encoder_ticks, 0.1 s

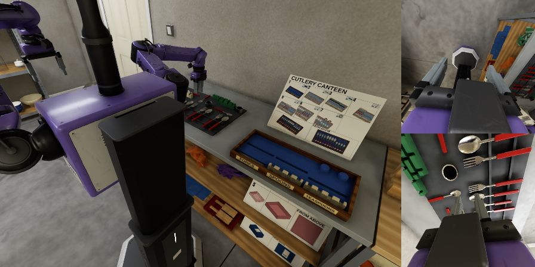R joints 105 5 -83 102 105 -94 102, 288 -625 975, -1 1 -100, -2 100 1, 30. L joints 146 2 41 71 8 -101 69, 523 39 1182, 0 0 -100, 0 -100 0, 94. Torso joints 758. Base. Camera -465 210 1486, 52 -60 -60, -74 -67 3
3241,2104,1108,3213,3242,975,3210,30,3709,2069,2516,2855,2139,904,2833,94,758,0,0,2048

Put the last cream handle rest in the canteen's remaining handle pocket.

3235,2133,1135,3051,3228,968,3350,30,3708,2068,2516,2853,2141,902,2834,94,757,0,0,2048
